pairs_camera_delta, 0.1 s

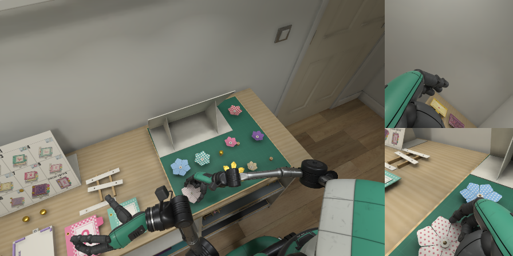R 0 287 991, -43 79 44, -66 -61 45, 50, tips 15 2 125, 15 91 126, 6 43 71, -10 40 63, -21 39 57. L -249 228 560, -91 -22 35, 41 -64 65, 96, tips 15 12 123, 21 -106 124, 4 -106 125, -13 -107 122, -28 -104 102. Base. Camera 1829, -2 -59 -81

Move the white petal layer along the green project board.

R: position x=+0 y=-2 z=-3 grip=-15 thumb thumb_x=+0 thumb_y=+4 thumb_z=+0 index index_x=+0 index_y=-4 index_z=+0 middle middle_x=+0 middle_y=+0 middle_z=+0 ring ring_x=+0 ring_y=+0 ring_z=+0 little little_x=+0 little_y=+1 little_z=-1 | L: position x=+0 y=+0 z=+0 | base forward=+0 left=+0 turn_left=+0.0
